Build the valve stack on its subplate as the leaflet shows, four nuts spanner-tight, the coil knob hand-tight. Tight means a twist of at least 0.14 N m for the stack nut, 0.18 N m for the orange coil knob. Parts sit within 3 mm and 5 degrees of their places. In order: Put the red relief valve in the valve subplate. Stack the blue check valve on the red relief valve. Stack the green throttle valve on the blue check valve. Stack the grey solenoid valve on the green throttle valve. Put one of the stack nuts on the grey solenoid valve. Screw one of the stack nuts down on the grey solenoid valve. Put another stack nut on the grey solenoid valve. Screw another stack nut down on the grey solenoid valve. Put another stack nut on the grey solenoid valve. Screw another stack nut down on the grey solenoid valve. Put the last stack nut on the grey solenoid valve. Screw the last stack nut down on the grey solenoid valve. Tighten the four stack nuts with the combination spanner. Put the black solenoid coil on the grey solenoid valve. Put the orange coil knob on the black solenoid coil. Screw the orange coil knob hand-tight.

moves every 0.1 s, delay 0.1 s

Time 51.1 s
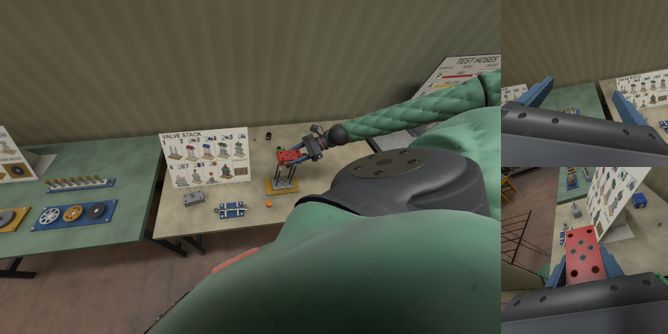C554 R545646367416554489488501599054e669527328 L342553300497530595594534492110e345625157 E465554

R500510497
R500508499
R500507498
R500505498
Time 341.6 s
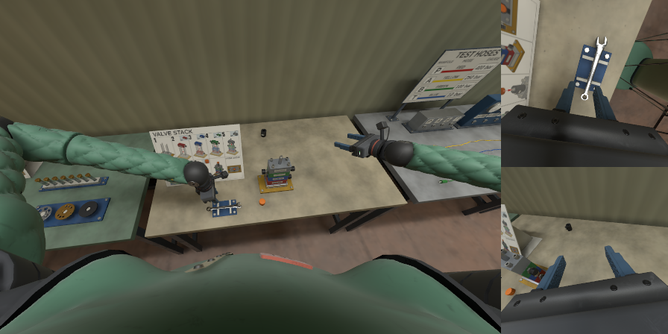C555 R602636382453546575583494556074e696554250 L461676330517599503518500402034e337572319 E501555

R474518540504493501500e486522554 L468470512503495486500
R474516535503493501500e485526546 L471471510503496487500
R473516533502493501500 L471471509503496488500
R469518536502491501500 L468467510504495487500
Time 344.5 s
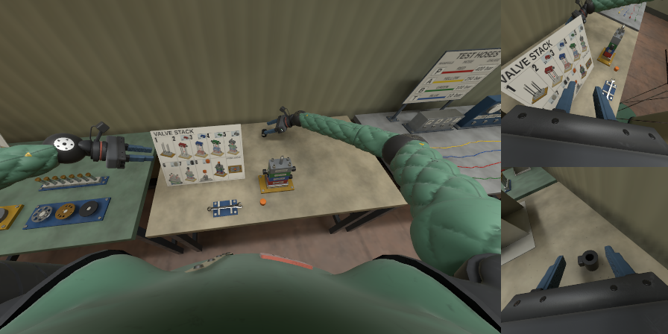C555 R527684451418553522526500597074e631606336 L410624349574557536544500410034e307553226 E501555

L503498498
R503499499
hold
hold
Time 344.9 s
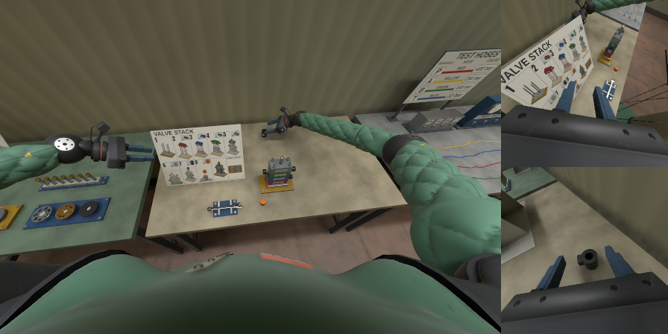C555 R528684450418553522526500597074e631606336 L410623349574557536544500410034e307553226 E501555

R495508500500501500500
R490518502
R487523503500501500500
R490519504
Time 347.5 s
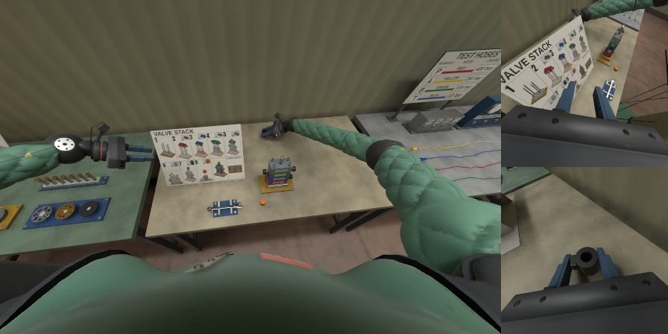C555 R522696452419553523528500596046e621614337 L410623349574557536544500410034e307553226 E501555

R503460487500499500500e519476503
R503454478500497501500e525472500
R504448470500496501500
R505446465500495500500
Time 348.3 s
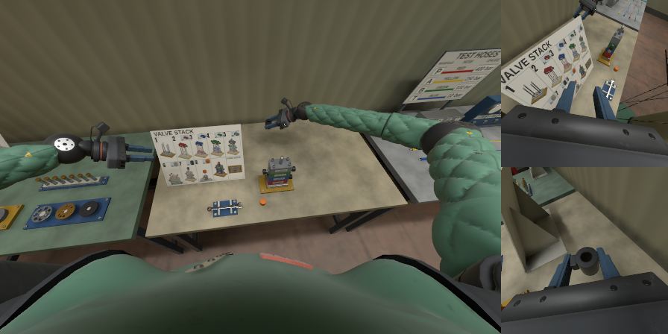C555 R524657431417554517519499598046e647588331 L410623349574557536544500410034e307553226 E501555

R506445461500495500500
R506448458500494500500
R507454452500493501500
R508461446500493501500
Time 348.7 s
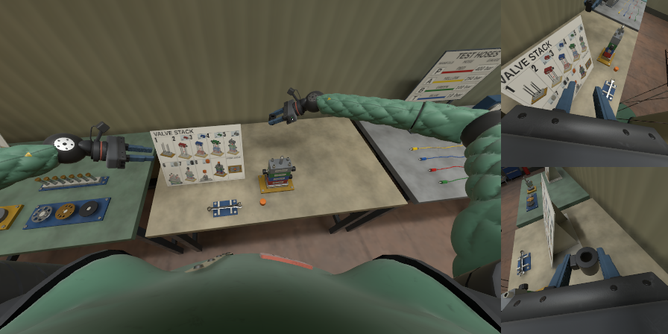C555 R526636414416553511512499599046e660574324 L410623349574557536544500410034e307553226 E501555

R509472440499492500500e522487477
R509483437499491500500e521490476
R509496434500491500500e520497474
R509505436500492501500e517504474
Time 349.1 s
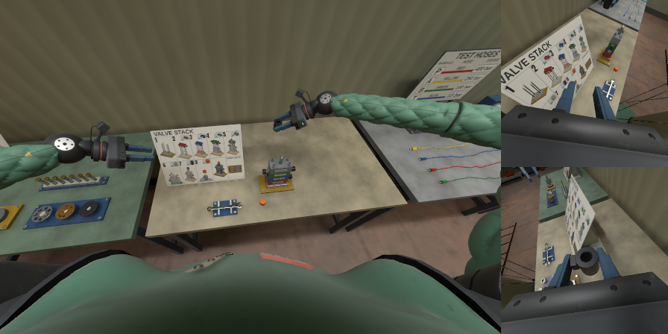C555 R530626389416554501502500600046e671567313 L410623349574557536544500410034e307553226 E501555

R509510438500492501500e515506475
R508512441500492500500
R506509456500494500500
R504505471499496500500
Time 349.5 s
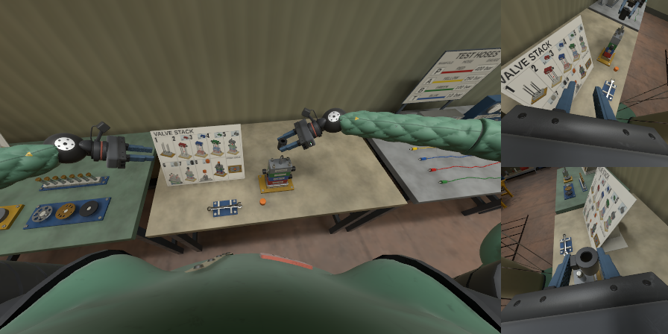C555 R532631365416553493491499600046e679568301 L410623350574557536544500410034e306553227 E501555

R503503486
R502501495500499500500
R501499499
hold
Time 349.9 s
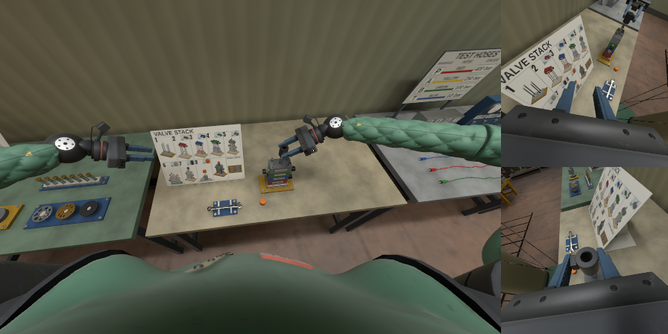C555 R533632360416553490488500599046e681569298 L410623350574557536544500410034e307553227 E501555

hold
hold
R501504499
R501511499
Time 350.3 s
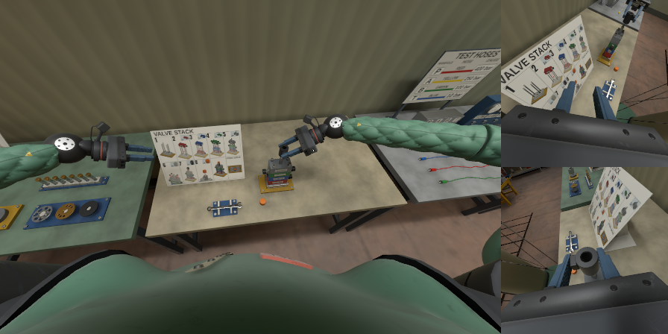C555 R533633360416553490488500599046e681569298 L410623350574557536544500410034e307553227 E501555

R501513499
R501512499
R501509499
R502507498
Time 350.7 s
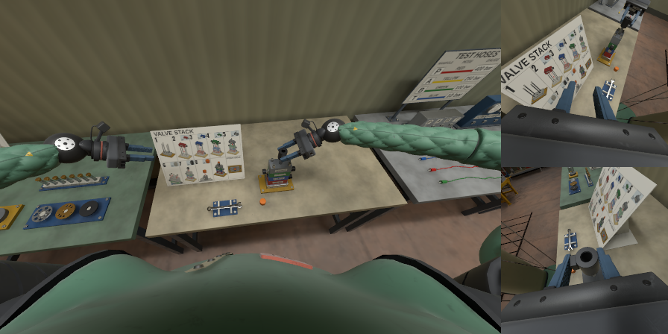C555 R533638360416553490488500599046e680571298 L410623350574557536544500410034e307553227 E501555

R501505498
hold
hold
hold
R501508498e496502506
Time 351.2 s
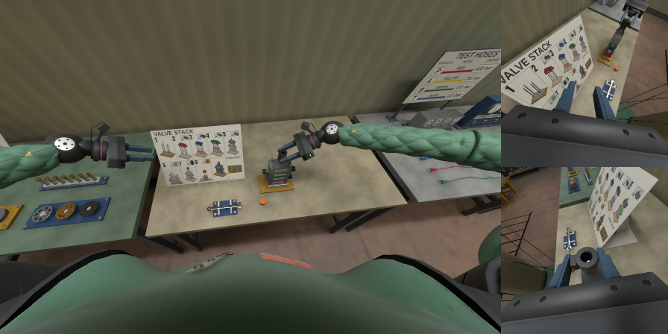C555 R533640360416554490489500599046e680572298 L410623350574557536544500410034e307553227 E501555

R501518498e494508507
R501520498
R501516498
R501510498
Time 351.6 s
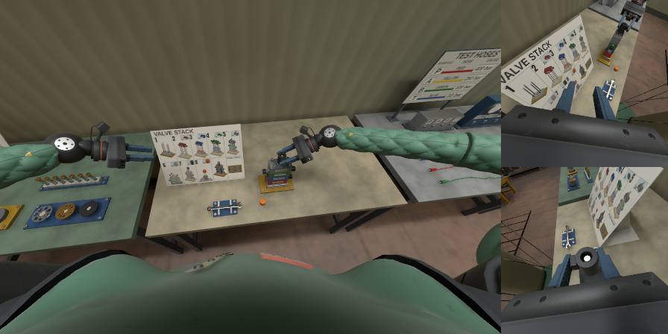C555 R533647360416553490488500599046e678575299 L410623350574557536544500410034e307553226 E501555

R501506498
R501503498
hold
hold
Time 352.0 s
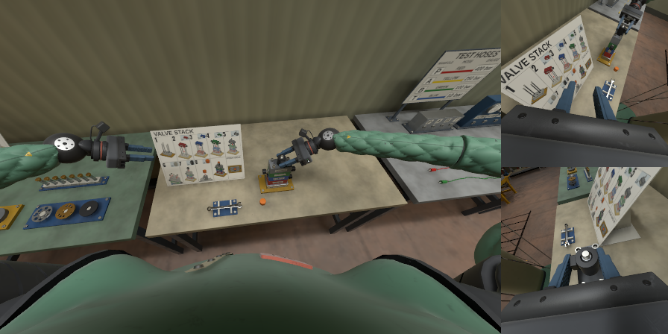C555 R533649360416553490488500599046e678576299 L410623350574557536544500410034e307553227 E501555

R500503498500499499524
hold
hold
hold
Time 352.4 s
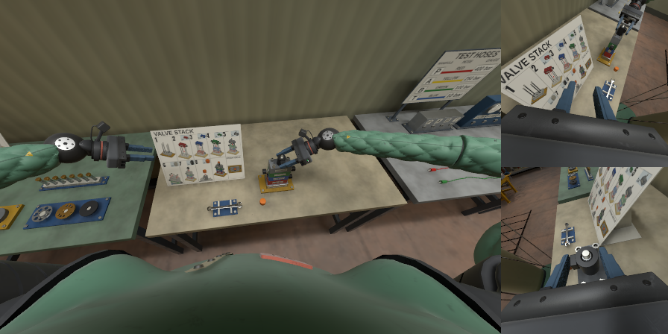C555 R533650360416553490488500599064e678576300 L410623350574557536544500410034e307553227 E501555

R501498499500500500500
hold
hold
hold
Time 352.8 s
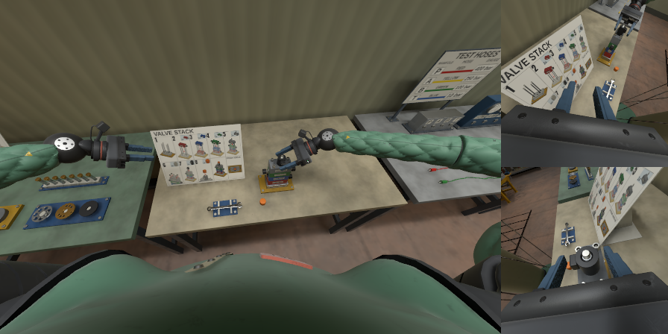C555 R533650360416554490488500599070e678576300 L410623350574557536544500410034e307553227 E501555

hold
R513490501 L509505497497499507520
R525481502 L517512495493499513500
R534477502500501500500 L524515494491498518500
R534478502500502500500 L525517494490497520500
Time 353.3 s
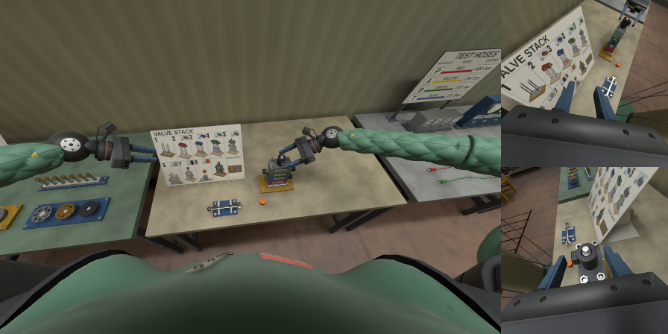C555 R538646360416554490488500599070e681574296 L413626349568565534545500410047e307552231 E501555

R538479499500508500500 L527519494488497522500
R543481496500515500500e523480454 L528520493487497524500
R547485493500520500500e523479446 L531521493487495524500
R547487491500523499500e520478444 L535522492488492522500e522515592
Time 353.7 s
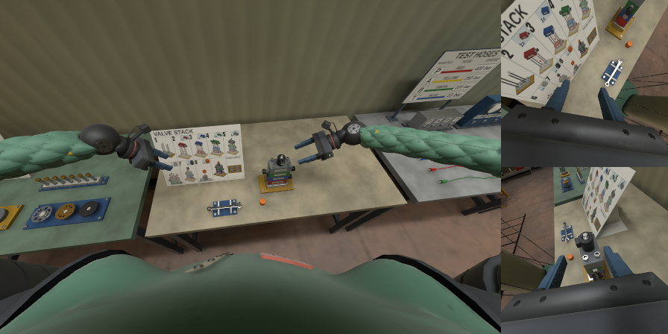C555 R554638360416554500500500600070e689567280 L424635346543587523548499412054e307553255 E501555

R547488490500525499500 L540524491488488519500e528524592
R546488491500525499500 L544526490490485514500
R547488490500525499500 L548527491492482511500
R549487490500525499500 L551528491493478507500
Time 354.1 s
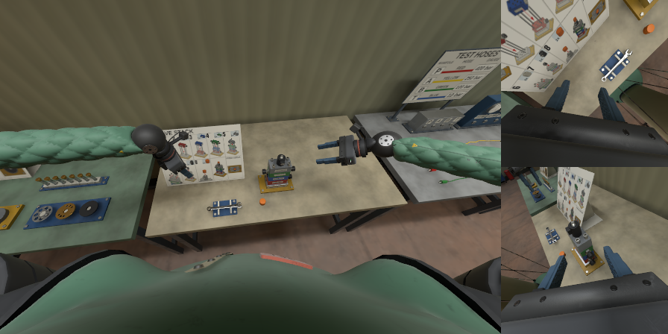C555 R573633357422555529534500594070e696558254 L439645343515598511562500421054e318561291 E501555

R549488490500525499500 L550527491495477504500
R545488490500523500500 L546525492496479503500e544531554
R540488490500521500500 L542523493497480502500e542529545
R537490491499520499500 L540522493498480501500e542529538
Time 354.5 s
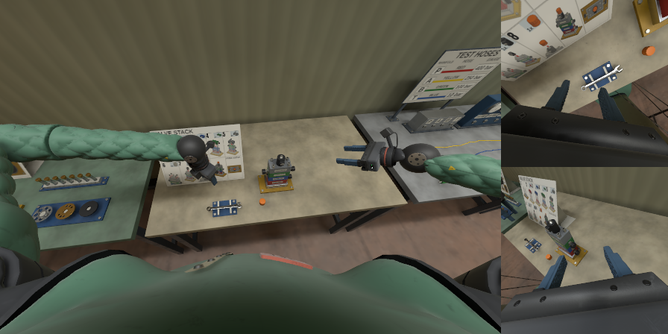C555 R594629353437556554565500576070e697550229 L460657340504600506583500444054e336575318 E501555

R537491491499520499500 L541523493498480501500e542533533
R536490492499519500500 L544524493497478501500e546536531
R529492493500515500500 L548526493497474500500e550539527
R521495495500511499500 L552528492498469500500
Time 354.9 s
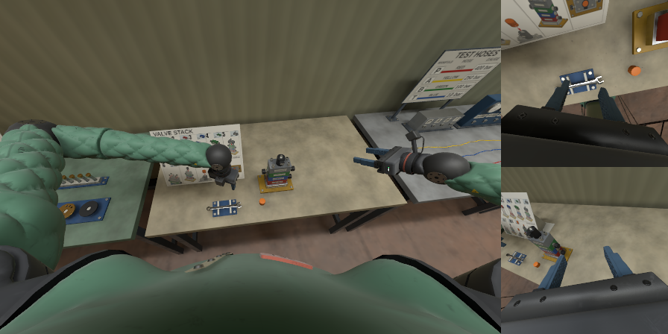C555 R609625350455557569584500555070e695547212 L478667338501600502596500472054e354588333 E501555

R509497497 L554529492499464500500
R502498498 L554529492499461500500
R498498499500500500500 L551527493500460499500e551549503
L547525493501461499500e547544499
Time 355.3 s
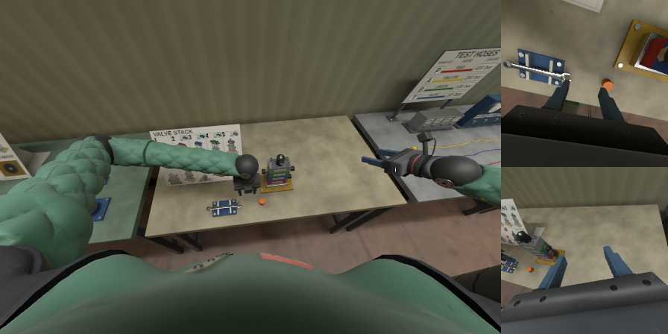C555 R615624349462557573589500546070e694548206 L501680335499600500598501522054e376609339 E501555

L534518494501470500500
L521510496501482500500
L509504498501491499500
hold
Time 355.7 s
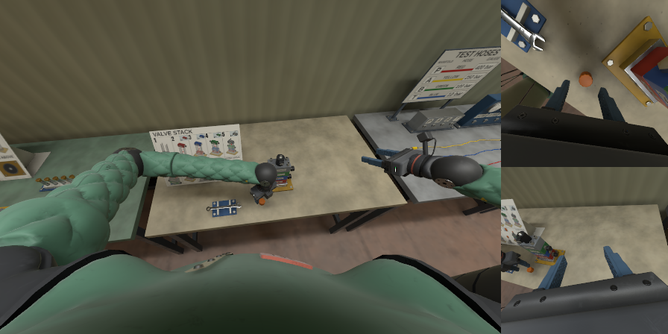C555 R614624349462557573589500546070e693548206 L517688332499600500578501562054e391625337 E501555

hold
L499499499500501500500
L499499499
hold
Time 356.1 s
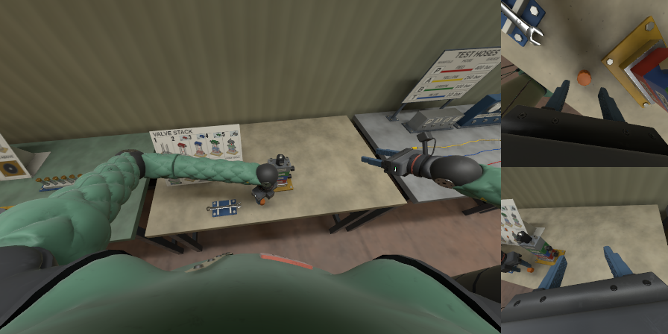C555 R614624349462557573589500546070e694548206 L517689333500600500577500563054e391625337 E501555

hold
hold
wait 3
R497499499 L497499500
R496499499
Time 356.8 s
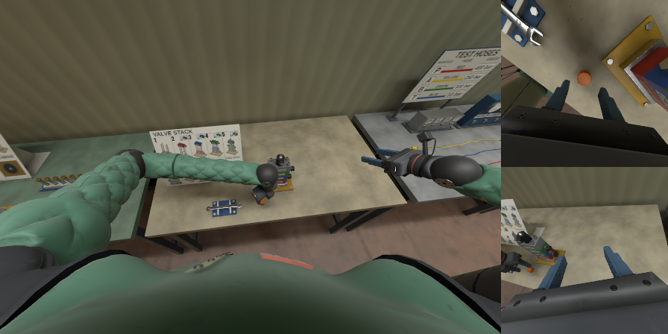C555 R614624349462557573589500546070e694548206 L517688332500600500578500563054e391624337 E501555

hold
R498498499
hold
L499499499
L498506499500499500500
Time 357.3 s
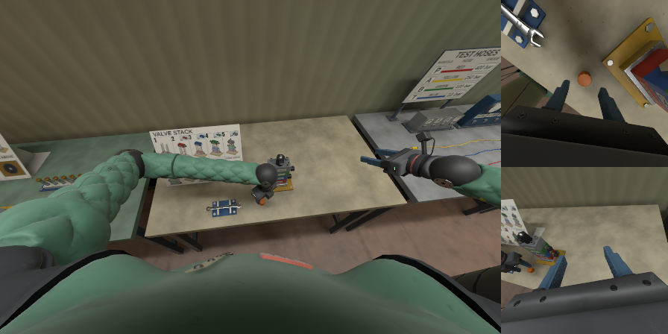C555 R614624349462557573589500546070e694548206 L516689333500600500578500563054e391624337 E501555

L497516500500498500500
L497521500500498500500
L497520500
L498516500500499500500
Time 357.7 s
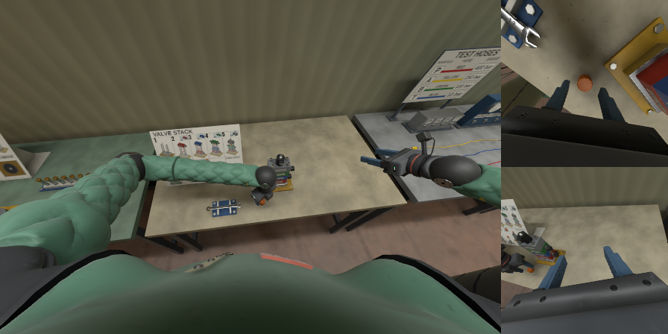C555 R614624349462557573589500546070e694548206 L516694333500600500576500565054e390627335 E501555

L499511500
L499507499
hold
hold
